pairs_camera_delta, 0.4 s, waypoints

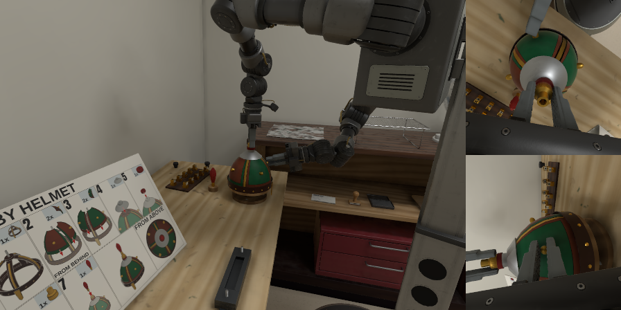R 148 25 1122, -96 19 21, 27 84 47, 11. L 70 -45 1050, -2 94 33, 8 33 -94, 24. Base. Camera 524, 1 -94 -33

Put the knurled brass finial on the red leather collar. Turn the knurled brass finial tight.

R: position x=-1 y=+0 z=+1 grip=+23 | L: position x=-1 y=+1 z=-1 rotation rx=+0.0 ry=+0.5 rz=+0.1 grip=+20 | base forward=+0 left=+0 turn_left=+0.0
